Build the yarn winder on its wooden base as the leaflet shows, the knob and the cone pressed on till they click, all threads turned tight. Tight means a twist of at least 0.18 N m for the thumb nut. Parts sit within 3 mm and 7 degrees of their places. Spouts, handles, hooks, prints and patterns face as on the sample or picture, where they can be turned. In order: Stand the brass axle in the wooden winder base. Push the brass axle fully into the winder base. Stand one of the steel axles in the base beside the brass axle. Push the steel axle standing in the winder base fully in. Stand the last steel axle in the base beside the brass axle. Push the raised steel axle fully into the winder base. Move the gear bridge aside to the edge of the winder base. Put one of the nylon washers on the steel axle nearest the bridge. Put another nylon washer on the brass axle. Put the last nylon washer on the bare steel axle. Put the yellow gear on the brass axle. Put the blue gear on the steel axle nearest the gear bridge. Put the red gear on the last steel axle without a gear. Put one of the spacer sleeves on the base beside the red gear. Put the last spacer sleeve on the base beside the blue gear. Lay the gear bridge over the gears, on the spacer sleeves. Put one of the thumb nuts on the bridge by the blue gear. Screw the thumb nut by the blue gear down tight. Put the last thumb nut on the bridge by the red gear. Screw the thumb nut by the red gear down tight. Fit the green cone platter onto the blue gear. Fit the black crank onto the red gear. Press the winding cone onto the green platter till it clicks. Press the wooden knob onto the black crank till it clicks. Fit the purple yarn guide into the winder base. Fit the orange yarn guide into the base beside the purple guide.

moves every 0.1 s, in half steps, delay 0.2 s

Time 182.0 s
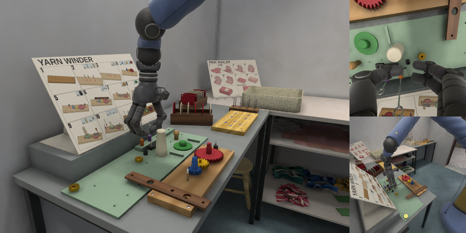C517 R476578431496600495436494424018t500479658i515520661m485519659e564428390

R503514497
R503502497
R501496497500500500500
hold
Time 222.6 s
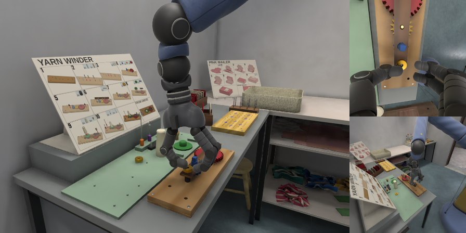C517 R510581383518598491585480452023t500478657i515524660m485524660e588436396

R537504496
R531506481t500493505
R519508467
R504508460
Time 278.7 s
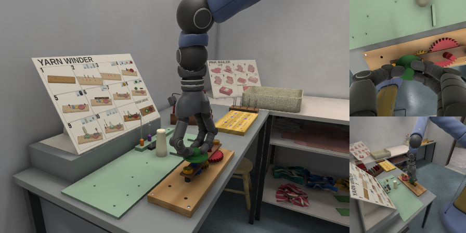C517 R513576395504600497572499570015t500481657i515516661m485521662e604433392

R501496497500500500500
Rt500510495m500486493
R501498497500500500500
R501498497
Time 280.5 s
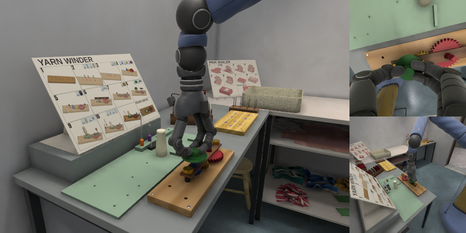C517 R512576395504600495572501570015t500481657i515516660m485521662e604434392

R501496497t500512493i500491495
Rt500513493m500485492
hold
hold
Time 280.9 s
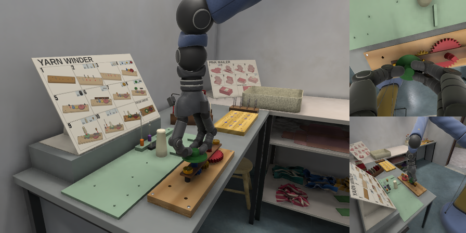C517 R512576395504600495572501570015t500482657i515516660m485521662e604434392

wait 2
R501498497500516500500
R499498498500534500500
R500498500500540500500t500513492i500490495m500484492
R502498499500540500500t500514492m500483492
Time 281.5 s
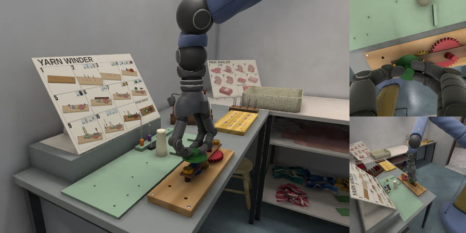C517 R512576395504600495575501567015t500482657i515516660m485522662e605435392

R502498499500540500500
R502498499500540500500
R502498499500540500500
R502500499500540500500
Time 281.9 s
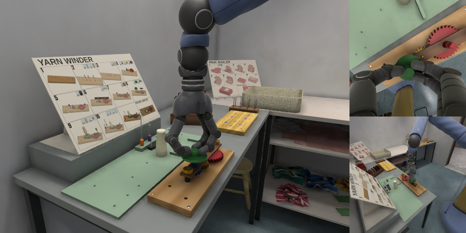C517 R512576395502600494591501542015t500482657i515516661m485522663e608438394

R501500497500540500500
R502498499500540500500
R502498499500538500500
R501500497500536500500
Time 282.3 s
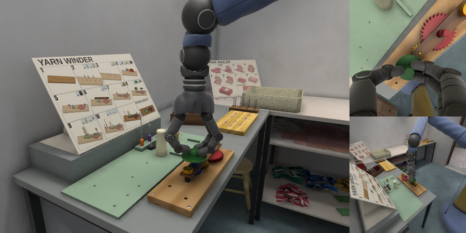C517 R512576396500600493599501513015t500482657i515516661m485522663e612442395

R501500497500522500500
hold
R501498497500502500500
hold
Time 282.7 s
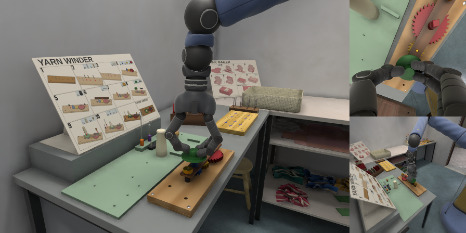C517 R512576396498600494599501489015t500482657i515516661m485522663e614445396

hold
R501496497
R501494497
R503494497
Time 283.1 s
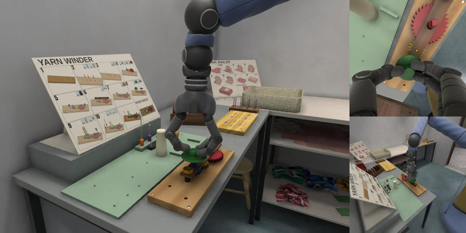C517 R512576396498600494599501487015t500482657i515516661m485522663e614445396

R504496499
R504498499
R503500497
R501500497
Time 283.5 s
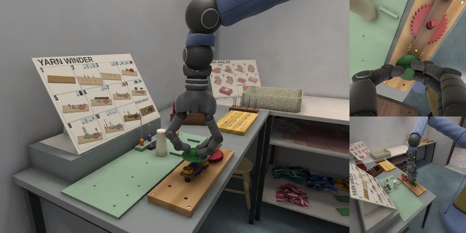C517 R513576396498600494599502488014t500482657i515516661m485522663e615445395

hold
hold
R501500497502498499500
R501500497502488499500
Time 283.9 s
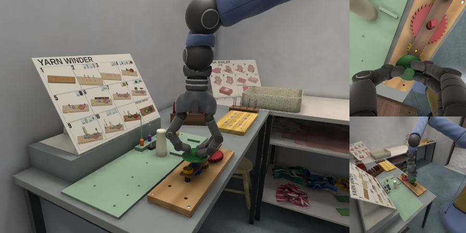C517 R513576396498600494599501488014t500482657i515516661m485522663e615445395

R500498496500478500500
R500498496500472500500t500514491
R500498496500470500500
R499498496500472500500t500513492i500491496m500485493
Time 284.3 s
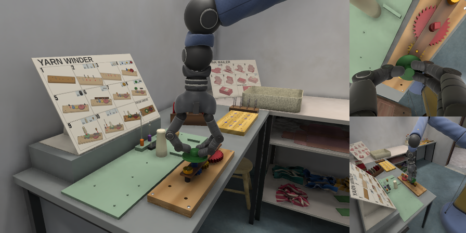C517 R513576396499600494600501498014t500482657i515516661m485522663e614444395

R499498496501472502500t500514491i500490495m500483492
R501498497501472502500
R501498497500472500500
R501498497500472500500
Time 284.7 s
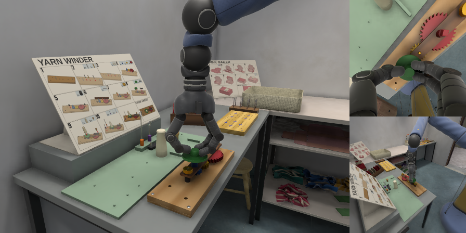C517 R513576396500600494598501520014t500482657i515516661m485522663e611441395

R499498496500472500500t500513492i500491496m500485493
R500498496500472500500t500511494i500493497m500486494
R500498496500472500500t500510494i500494497m500487494
R501498497501470502500t500512493i500493496m500486493
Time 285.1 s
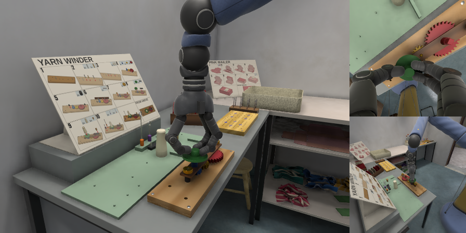C517 R512576395502600494592501539014t500482657i515516661m485522663e609439394

R501498497501472502500t500512492i500492496m500485493
R500498496500472500500t500513492i500491496
R500498496500472500500t500514491i500490495m500483492
R500498496500472500500
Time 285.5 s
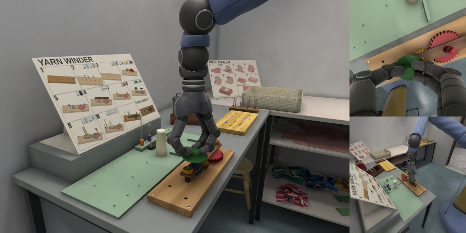C517 R513577395502600494582501558014t500482657i515516661m485522663e607437393

R503498497500472500500
R503498497500472500500
R500498496500472500500t500513492i500491496m500485493
R500498496501472502500t500512492i500492496
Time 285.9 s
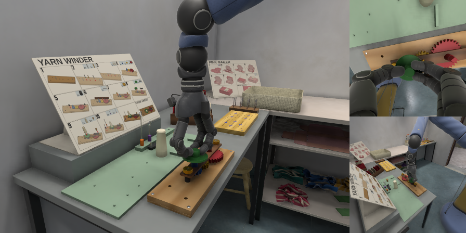C517 R513577395504600495568501574014t500482657i515516661m485522663e605435392

R500498496501474502500m500486493
R503498497500484500500t500510494i500494497m500487494
Rt500511493i500493497
R501498497t500510494i500494497
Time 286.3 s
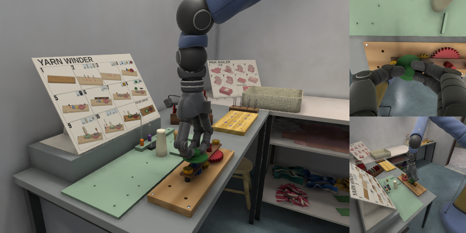C517 R513577395504600496552501585014t500482656i515516661m485522663e603433392

Rt500511493i500493497
Rm500486493
R501498497500506500500
R499498498500510500500t500513492i500491496m500485493
R499502498500508500500t500514491i500490495m500483492
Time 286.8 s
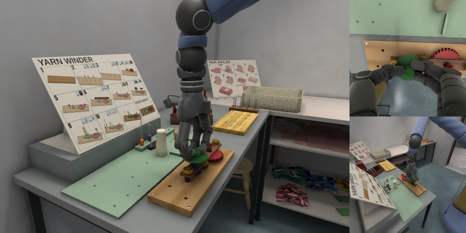C517 R513577395505600496551501586014t500482656i515516661m485522663e603432392

R501506497
R500508496
R501510497
R501510497
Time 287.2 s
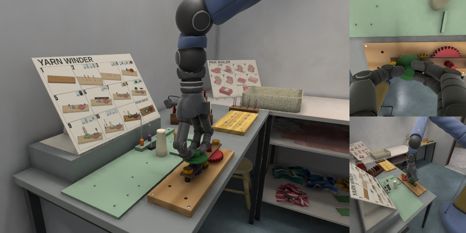C517 R513578395505600495556501583014t500482656i515516661m485522663e603433392

R501512497
R501512497
R501514497
R501514497
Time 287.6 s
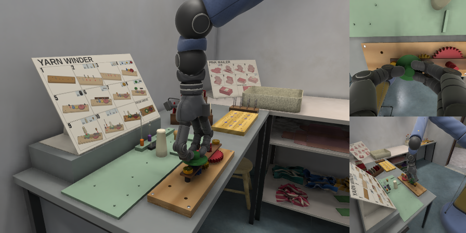C517 R512579395505600495556501583014t500482656i515516661m485522663e602434393

R503516497t500512495i500488493m500482491
R503516497
hold
R501498497
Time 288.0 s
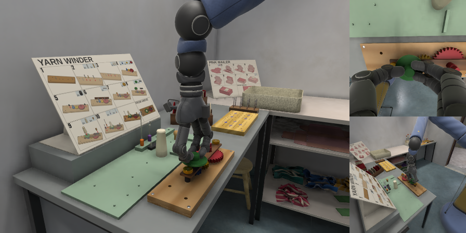C517 R512580395505600496556501583015t500482656i515516660m485522662e601434393

hold
hold
R503500497
hold
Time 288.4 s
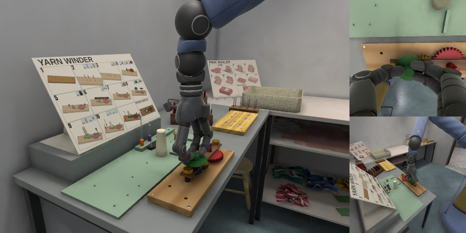C517 R512580395505600495556501583015t500481656i515516660m485521662e602434393

hold
R501496497
hold
hold
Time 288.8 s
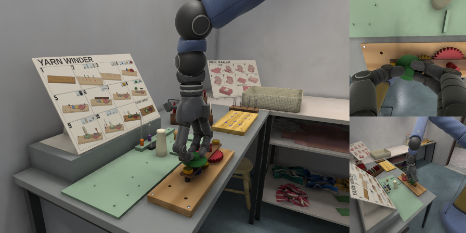C517 R512580395505600495556501583015t500481656i515516660m485521662e602434393

hold
Rt500508496i500494496m500490495
Rt500501499i500499499m500498499
Rt500499500i500501500m500501500
Rt500497500i500503500m500503500
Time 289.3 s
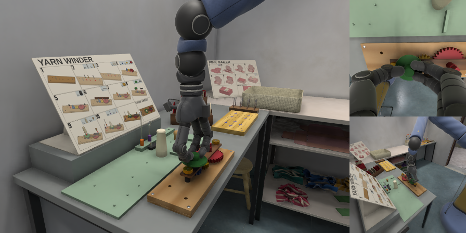C517 R512580395505600495556501583015t500481657i515516660m485521662e602434393

Rt500496500i500504500m500504500
hold
Rt500499500
Rt500500501i500503500m500500499
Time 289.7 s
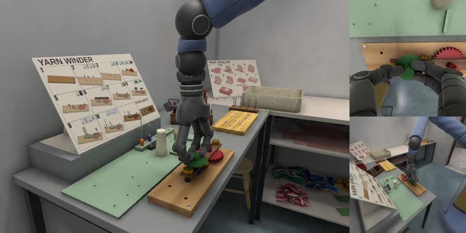C517 R512579395505600495556501583020t500478657i515518660m485524663e602434393

R501494497t500500501m500498498
R501482497t500499501
R501466502501504502500t500499501m500498499
R496448512499514503500
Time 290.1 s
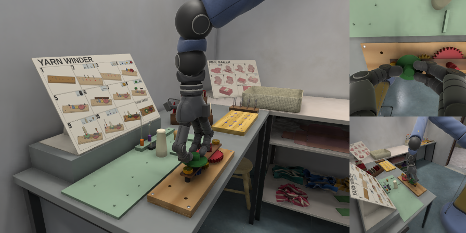C517 R512579395505600495556501583024t500477658i515522660m485524661e602434393

R491444527497524503500
R483458543497532503500
R480474553497538503500t500501500i500499500m500498499
R480488553497540503500t500503499i500498499m500497498
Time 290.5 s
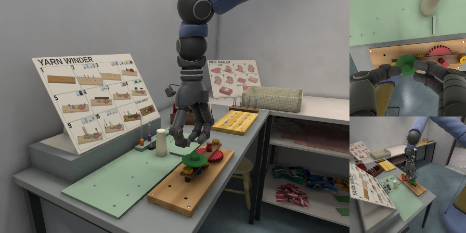C517 R511569399502600494565504576024t500476658i515522660m485523661e607432390

R481494550499538503500t500501501i500498500m500498500
R481498546500538504500t500501500i500498500m500499500
R483498543500538506500t500505497i500495498m500495498
R484500543500538506500t500499500i500499500m500499500
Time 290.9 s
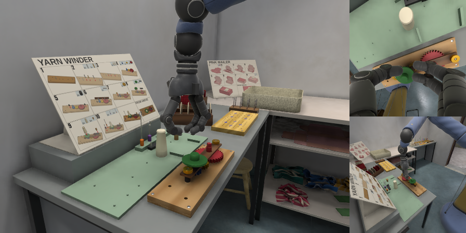C517 R506567411497600492584507554021t500478658i515521660m485521660e607435392

R486500540500540504500t500503499i500497499m500497499
R485500538500540504500t500499502i500500501m500500501
R483498539502538506500t500502500i500499500m500499500
R485498538502538506500t500500501i500501501m500500501
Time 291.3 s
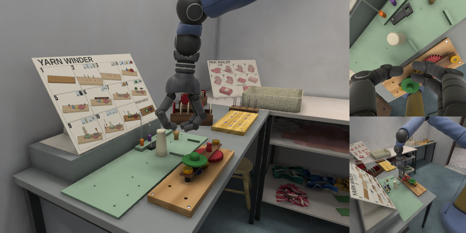C517 R503568420491599492596511527016t500480657i515518659m485518659e609441395

R487498537502538506500
R487500537502538506500
R485500538504538505500
R484500536504540505500
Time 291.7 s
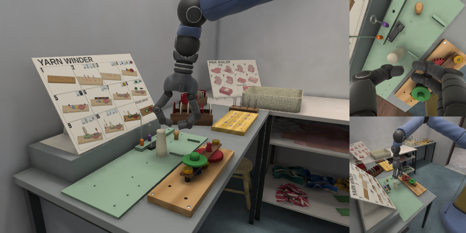C517 R499568429486599496599514500016t500480658i515518660m485518660e611447397

R485500538504540505500
R485500538504538505500
R485502538504538505500
R485504538504538505500
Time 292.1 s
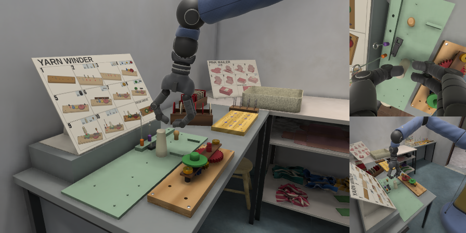C517 R496569438483598503594518471016t500480658i515518660m485518660e611451399

R484508541504538505500
R482510541506538504500
R484514541506540504500
R484520541506540504500
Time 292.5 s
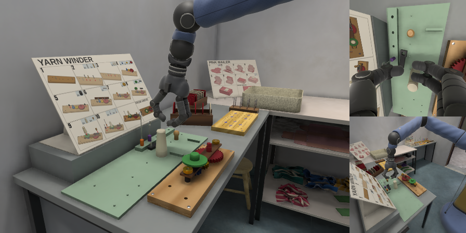C517 R492571447481598510582521447016t500480658i515518660m485518660e608453401

R484530541505538502500
R485544538505538502500
R487548528505532502500
R495542515505522502500
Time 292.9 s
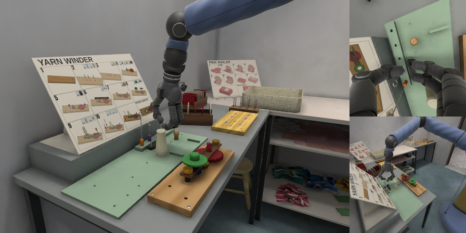C517 R488577457484597519563525426016t500480658i515518660m485518660e600455403

R498528505503512503500
R501512497503506501500
hold
R500496496
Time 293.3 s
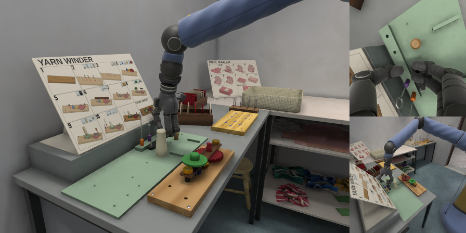C517 R487586460486596523551527418016t500480658i515518660m485518660e594458405

hold
R501502497
R500514496500498500500
R500520496
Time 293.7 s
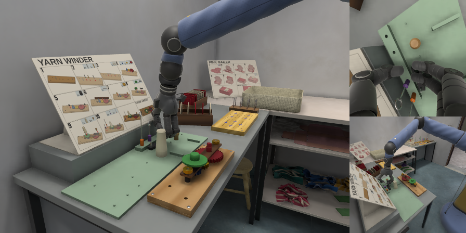C517 R487586460486596524551527418016t500480658i515518660m485518660e593458405

R500516496
R501510497
R501506497
R501502497
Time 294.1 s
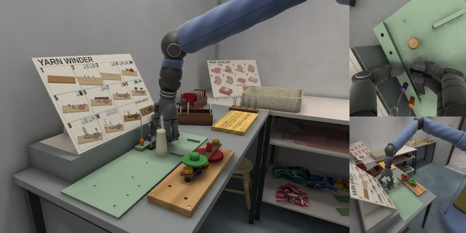C517 R486591460486596523552527419016t500480658i515518660m485518660e592459406

R503502497
R506502500
R511500500m500502502
R517500500
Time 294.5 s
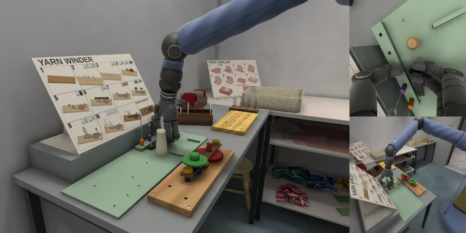C517 R487591460486596523552527419015t500480658i515518660m485516659e592460406

R523500499m500503503
R527500502m500504503
R527500502e523522504
R522502500m500505503
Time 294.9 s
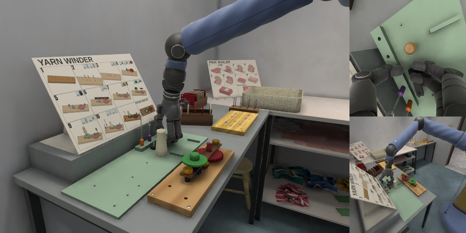C517 R490591460486596523552527419014t500480659i515518660m485516659e595461406

R513502499
Rm500506503
hold
Rm500506504
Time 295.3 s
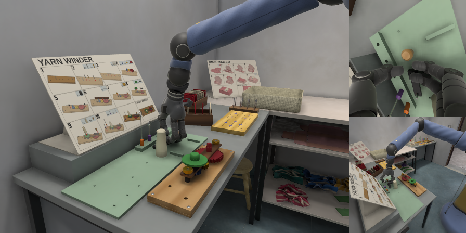C517 R493591461485596523551527419015t500480659i515518660m485516659e600463406

R506502498502504499500
R509502495502512499500m500506504
R512502493502518499500m500507504
R512502493500522500500
